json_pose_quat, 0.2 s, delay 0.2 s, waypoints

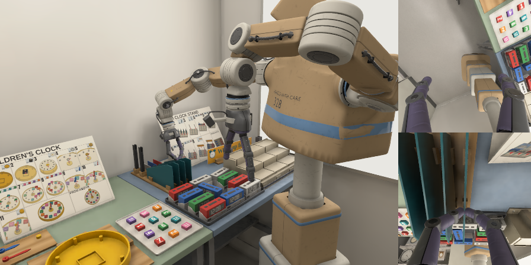R 379 -480 113, -15 31 -94, -91 -43 0, 0, tips 0 -8 146, 0 7 146. L 368 179 338, 0 0 -100, 0 -100 0, 126, tips 0 75 146, 0 -74 147. Base. Camera 665 818 636, -28 -92 -29, -95 30 -3
{"right": {"position": [0.379, -0.480, 0.113], "rotation": [0.093, -0.831, 0.528, 0.149], "gripper": 0.000, "thumb": [0.000, -0.008, 0.146], "index": [0.000, 0.007, 0.146]}, "left": {"position": [0.368, 0.179, 0.338], "rotation": [0.001, -1.000, 0.000, 0.001], "gripper": 0.126, "thumb": [0.000, 0.075, 0.146], "index": [0.000, -0.074, 0.147]}, "base": [0.000, 0.000, 0.000]}

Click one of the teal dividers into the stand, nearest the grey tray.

{"right": {"position": [0.380, -0.480, 0.147], "rotation": [0.092, -0.827, 0.534, 0.148], "thumb": [0.000, 0.007, 0.138], "index": [0.000, -0.015, 0.134]}, "left": {"position": [0.368, 0.180, 0.339], "rotation": [0.000, -1.000, 0.000, 0.001]}, "base": [0.000, 0.000, 0.001]}
